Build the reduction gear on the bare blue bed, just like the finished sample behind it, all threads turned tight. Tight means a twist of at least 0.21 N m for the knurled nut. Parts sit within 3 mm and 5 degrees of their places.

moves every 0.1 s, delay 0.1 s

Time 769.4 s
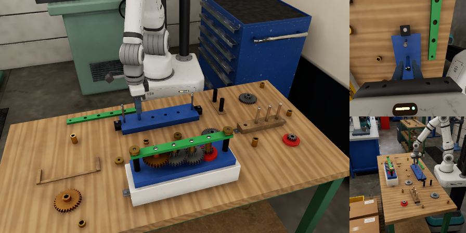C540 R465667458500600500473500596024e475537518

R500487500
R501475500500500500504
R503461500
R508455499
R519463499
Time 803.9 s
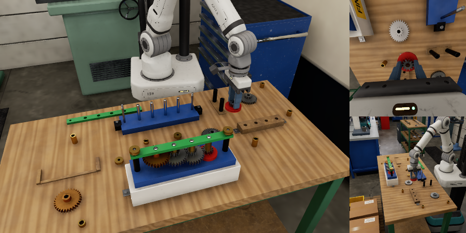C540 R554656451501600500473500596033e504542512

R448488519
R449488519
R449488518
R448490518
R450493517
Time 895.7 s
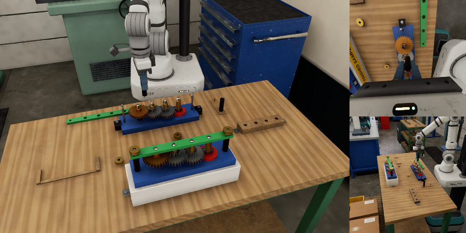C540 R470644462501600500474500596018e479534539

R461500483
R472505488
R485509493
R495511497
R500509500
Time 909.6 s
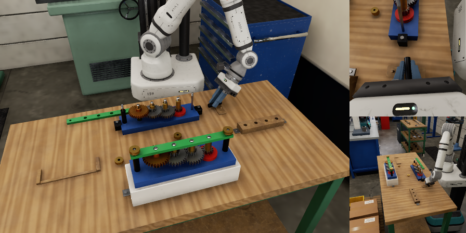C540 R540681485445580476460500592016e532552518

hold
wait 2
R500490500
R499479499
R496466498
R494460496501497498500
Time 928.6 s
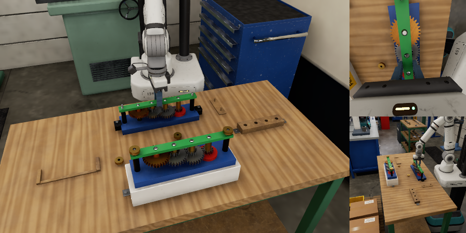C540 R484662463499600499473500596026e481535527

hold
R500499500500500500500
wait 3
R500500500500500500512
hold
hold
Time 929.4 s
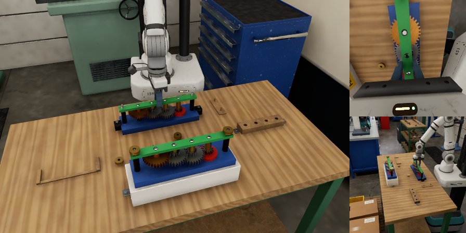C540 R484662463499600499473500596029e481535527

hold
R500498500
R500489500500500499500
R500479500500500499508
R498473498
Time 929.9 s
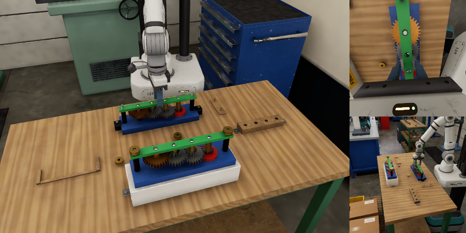C540 R485659463500600499473501596042e481535529

R495475491500496500500
R488490478501484500500
R481506466501471500500
R476516458500461500500
R474519456500454500500
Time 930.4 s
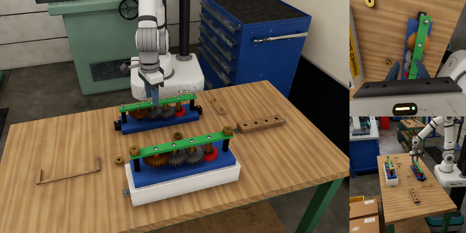C540 R478654452500600500445500584046e480535527

R474519456500451501500
R474520454499451501500
R474519454499451500500
R474519455500451500500
R475519456500451500500
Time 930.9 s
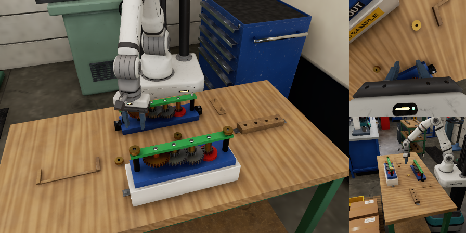C540 R464664428500600500400500508046e474543500

R476519458499454501500
R479517465499465501500
R485514473499477500500
R491511483499489500500
R495509491
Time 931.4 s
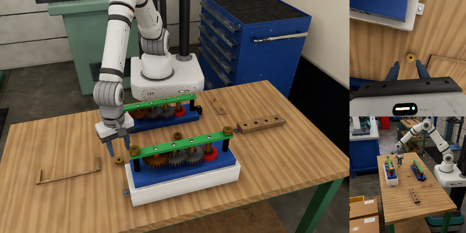C540 R453674409500600500416500446046e467556482

R498506496
R499504499500500500500
R500502500
hold
hold
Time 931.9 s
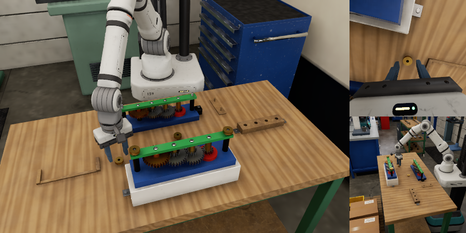C540 R452677408500600500416500446046e466558479

R500501500
R500507500
R500513500
R500514500
R500511500500500500460
R500507501500500500460
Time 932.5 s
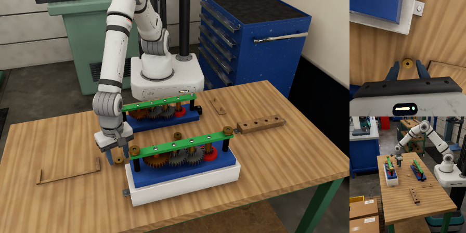C540 R452681408500600500416500446046e466560476

R500504500500500500460
R500502500500500500460
hold
hold
hold
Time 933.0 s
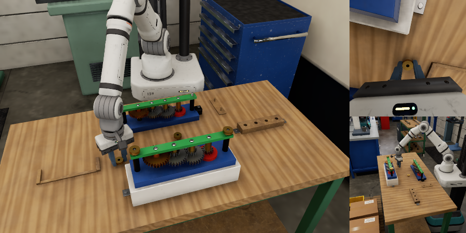C540 R452683408500600500416500446028e466561475

hold
R500489500
R500477503500498500500
R499468515500490500500
R499466528500479500500
R499469535500466500500
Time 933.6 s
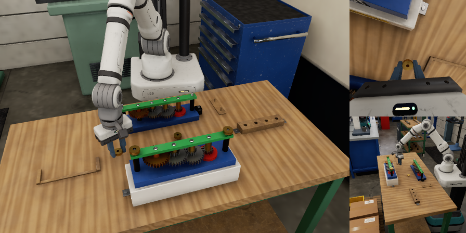C540 R452673412500600500422500437028e466556481

R500475537501455500500
R500479538501449500500
R499480538500448500500
R499480538500448500500
R499480538501448501500
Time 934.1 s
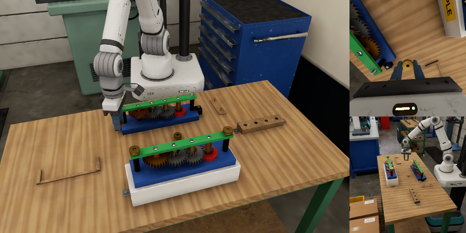C540 R452660432500600499498499400028e469544501

R499481537501448501500
R499482537501451500500
R499487534501463500500
R500493529500476500500
R500502517500488500500
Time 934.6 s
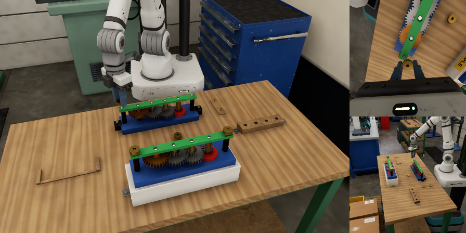C540 R451652451499600500572500431028e473536521

R500508506
R500509499
R500506499
hold
hold
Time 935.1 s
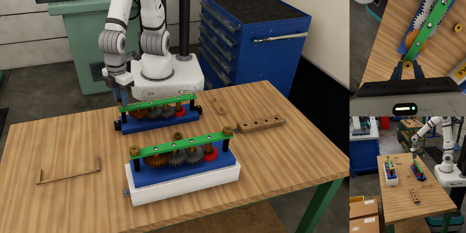C540 R451655454499600500577500436028e473536523

hold
R500501500
R500503500
R500505499
R500505499
R500505500
R500506500
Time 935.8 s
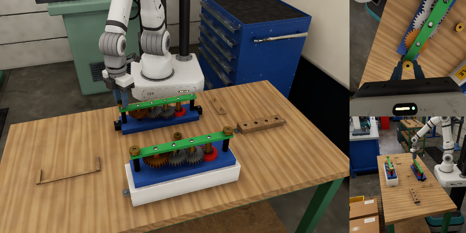C540 R451656454499600500577500436028e473536521

R500505500
hold
hold
R500501499500523499500
R500501499500547499500
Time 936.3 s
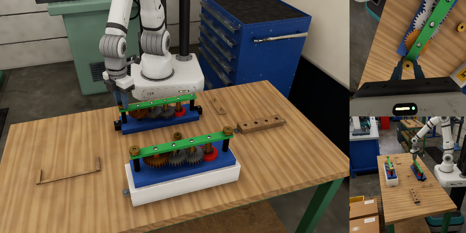C540 R451658454499600500577500436028e472536520

R500501499500556500500
R500501499500557500500
R500501499500557500500
R500501499499557500500
R500501500499557500500
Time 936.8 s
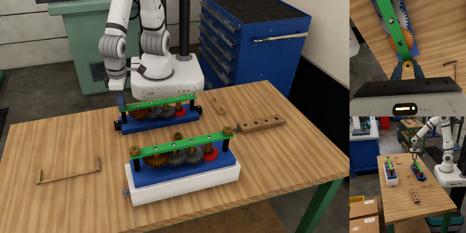C540 R451658454500600500491500400028e472537520

R500501500500557500500
R500501500500557500500
R500501500500557500500
R500501500500558500500
R500501500500558500500
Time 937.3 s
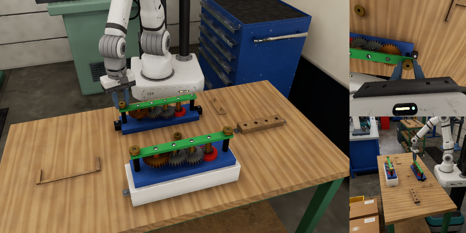C540 R451658454500600500409500459028e472537520

R500501500500557500500
R500501500500557500500
R500501500500557500500
R500501500500554500500
R501501500500541500500
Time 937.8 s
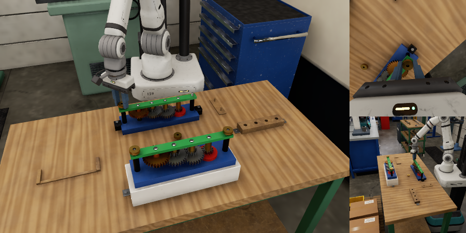C540 R451658454500600500420500560028e472537520

R501501500500528500500
R501501500500521500500
R501501500500519500500
R501501500500519500500
R501501500500522500500
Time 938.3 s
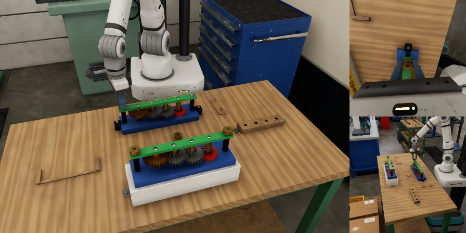C540 R451658454500600500463500593028e472537520

R501501500500535500500
R501501500500549500500
R501501500500556500500
R501501499500557500500
R501501499500557500500
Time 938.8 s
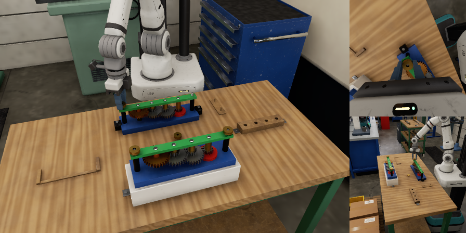C540 R451658454500600500533500594028e472536520

R501501499500557500500
R501501499500557500500
R501501499500553500510
R500501499500534500508
hold
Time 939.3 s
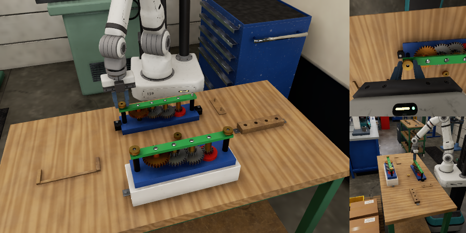C540 R451658454500600500596500528028e472537520

hold
R500500500500497500500
R501499500500477500500
R500499500500455500500
R500500500500445500500
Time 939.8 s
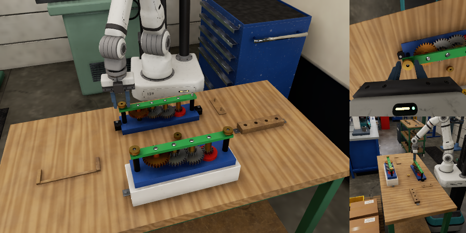C540 R451659454500600500597500523036e472537520

R500500500500444500500
R500500500500444500500
R500500501500444500500
R500500501500443500500
R500499500501443500500
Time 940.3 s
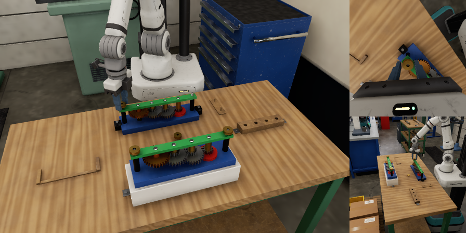C540 R451659454500600499530501596036e472537520

R500499500501444500500
R500500500500444500500
R500500500500443500500
R500500500500443500500
R500500500500444500500
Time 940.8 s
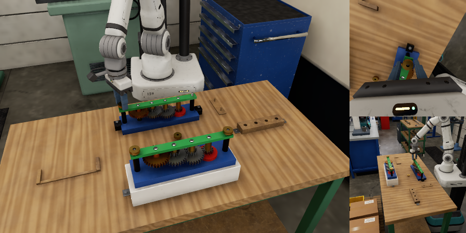C540 R451658454500600500431500572036e472537520

R500500500500444500500
R500500500500443500500
R500500500500443500500
R500499500501444500500
R500499500501444500500
